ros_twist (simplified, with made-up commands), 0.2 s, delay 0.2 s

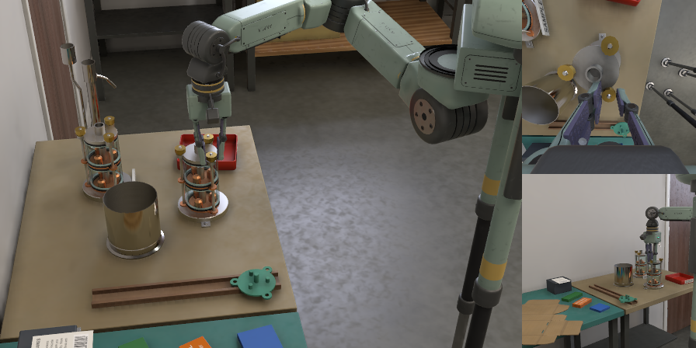R 688 41 170, 0 0 -100, -92 -39 0, 25. Base. Camera 267 1300 1026, 20 -80 -57, -97 -24 0

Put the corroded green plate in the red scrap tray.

twist: {linear: {x: -0.001, y: 0.003, z: 0.029}, angular: {x: 0.00, y: 0.00, z: 0.00}}
gripper: {position: 0.036}
cmd_vel: {linear: {x: 0.000, y: 0.000}, angular: {z: 0.00}}
